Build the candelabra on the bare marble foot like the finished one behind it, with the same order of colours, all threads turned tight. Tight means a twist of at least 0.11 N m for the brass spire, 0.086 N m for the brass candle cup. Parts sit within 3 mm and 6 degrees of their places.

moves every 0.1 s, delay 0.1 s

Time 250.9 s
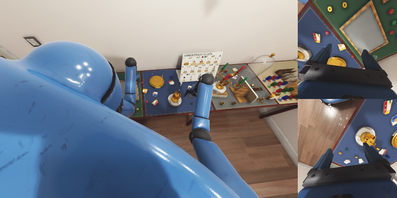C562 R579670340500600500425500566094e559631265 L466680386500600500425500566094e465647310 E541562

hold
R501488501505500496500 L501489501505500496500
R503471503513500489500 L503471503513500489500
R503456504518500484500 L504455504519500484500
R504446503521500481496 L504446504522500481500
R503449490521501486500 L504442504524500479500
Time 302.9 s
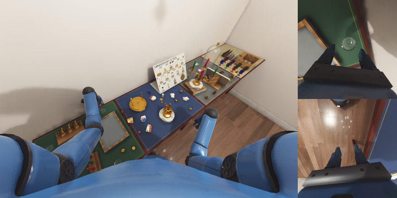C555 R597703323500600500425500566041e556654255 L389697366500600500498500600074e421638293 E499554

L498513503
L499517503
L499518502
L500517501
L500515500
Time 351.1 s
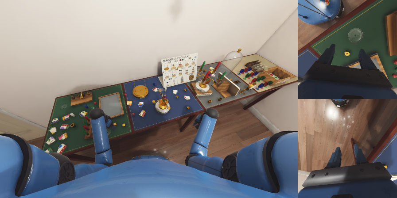C555 R597703323500600500425500566041e556654255 L415696318502600500406502535074e442655245 E499554

L481505488500492502500
L493501496
hold
hold
L501507501
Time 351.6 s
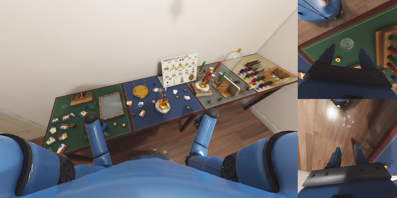C555 R597703323500600500425500566041e556654255 L410697314500600500404500528074e443654243 E499554

L500514501499500501500
L500517500
L500518500
L500518500
L500516500
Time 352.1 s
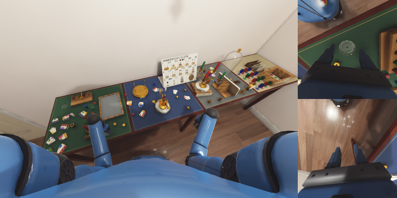C555 R597703323500600500425500566041e556654255 L410706315499600499404499528074e443654242 E499554

L500511500
L500506500
hold
L500500500
L500500500501500500475
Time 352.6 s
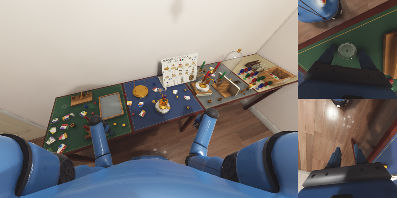C555 R597703323500600500425500566041e556654255 L410710315499600499404499528074e443654242 E499554

hold
L500500500500500500500
hold
hold
hold
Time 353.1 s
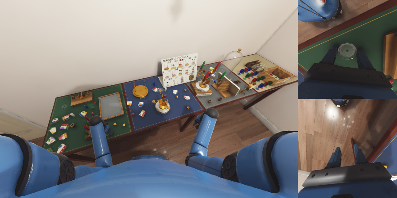C555 R597703323500600500425500566041e556654255 L410710315499600500404499528054e443654242 E499554

hold
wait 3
L500482500
L501465500
L507458504500502499500
L516457509501504499500
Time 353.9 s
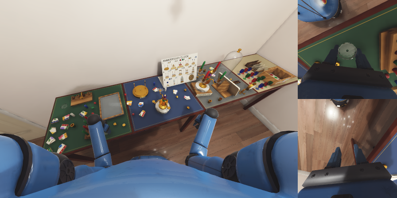C555 R597703323500600500425500566041e556654255 L411700315499600500404499529054e443655243 E499554

L532464518503506499500
L547475525505509498500
L556481526506511497500
L558485525506510496500
L559486524505509496500
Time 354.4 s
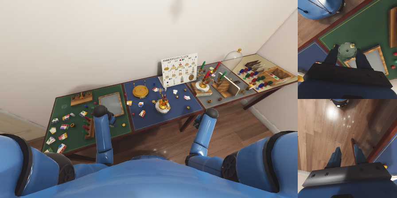C555 R597703323500600500425500566041e556654255 L433684326502600508410499543054e442654248 E499554

L559487523504509496500
L560486523503509496500
L560486522503507496500
L560486520503506496500
L560485519502505496500
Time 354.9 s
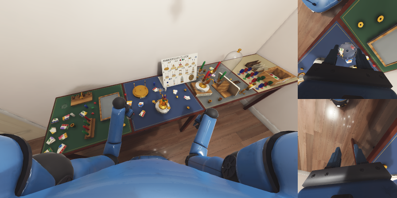C555 R597703323500600500425500566041e556654255 L466676338510599514417501556054e446653261 E499554

L560484519501504497500
L561484519500503498500
L560484517500502498500
L560483516499501499500
L560483516498501500500
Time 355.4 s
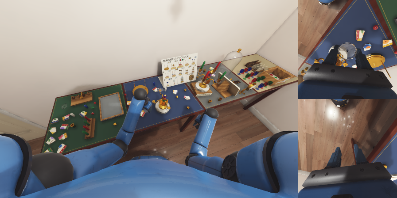C555 R597703323500600500425500566041e556654255 L500667348514598514421503561054e461646279 E499554

L560484515497501502500
L559487513495501504500
L558489511493501507500
L551494508493501508500
L540500504495501508500
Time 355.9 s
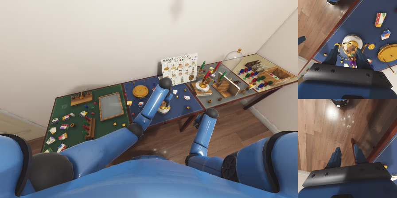C555 R597703323500600500425500566041e556654255 L532660355506600503422502562054e484627295 E499554

L521502501497500505500
L506500500
hold
hold
hold
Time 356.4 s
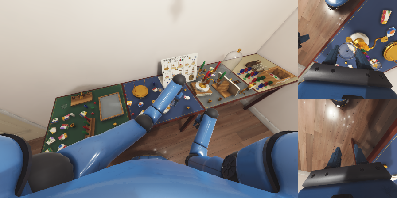C555 R597703323500600500425500566041e556654255 L540660355500600500422500563054e489621297 E499554

hold
L496507496
L493513492
L493515492501500500500
L495514494
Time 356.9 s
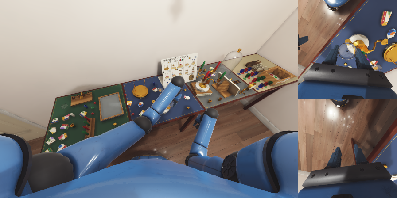C555 R597703323500600500425500566041e556654255 L538664353500600500422500563054e486625295 E499554

L497511497
L500507500
L500507500
L500507500
L500508501
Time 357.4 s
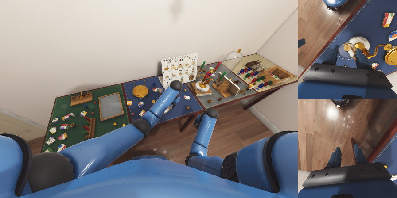C555 R597703323500600500425500566041e556654255 L537670352500600500422499563054e485627293 E499554

L499508501
hold
hold
L500501501
hold
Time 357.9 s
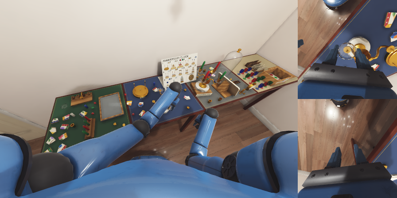C554 R597703323500600500425500566041e556654255 L537672352500600500422499563054e485627293 E499554

L500501501500500500514
hold
hold
L499501501
hold
L500500500
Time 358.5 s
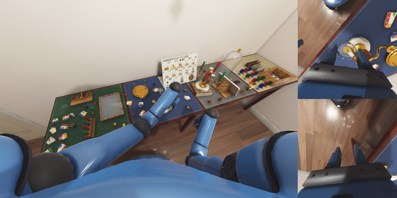C555 R597703323500600500425500566041e556654255 L537672353500600500422499563068e485627293 E499554

hold
hold
hold
hold
hold
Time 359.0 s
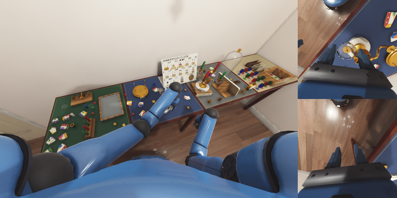C555 R597703323500600500425500566041e556654255 L537672352500600500422499563068e485627293 E499554

L500499499
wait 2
L500500500
L500498500
L500486501
L496474502500499499500
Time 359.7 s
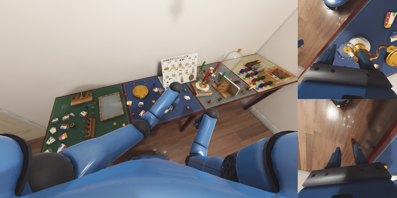C555 R597703323500600500425500566041e556654255 L538670352500600500422499563068e486627293 E499554

L480474511502492499500
L463480520505484499500
L452489526505478500500
L447496528505473500497
L447499526504468498500
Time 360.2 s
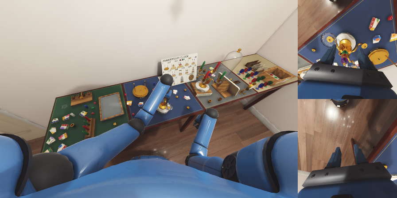C555 R597703323500600500425500566041e556654255 L517661364500600508406497533068e476630296 E499554

L448498523504465497500
L448498520503466496500
L446500517502470496495
L444506512501479498500
L442511506499488500500
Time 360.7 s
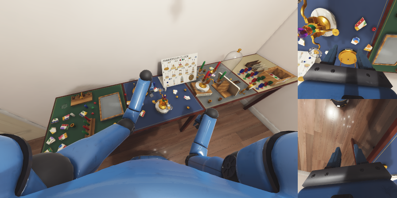C555 R597703323500600500425500566041e556654255 L487661374500599513403503476060e461635298 E499554

L441514502498495501500
L442516499497498501495
L443516496497500501500
L443516494496501501497
L442516491496501501500
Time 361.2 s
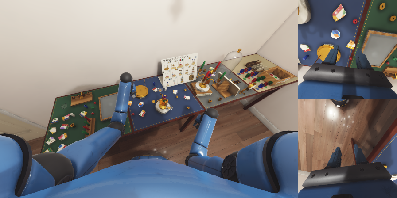C555 R597703323500600500425500566041e556654255 L454670374499600507404501472052e447639295 E499554

L442516489496501501500
L442515488496501500500
L443514487495501499495
L443513486495500499500
L443512486496500499500
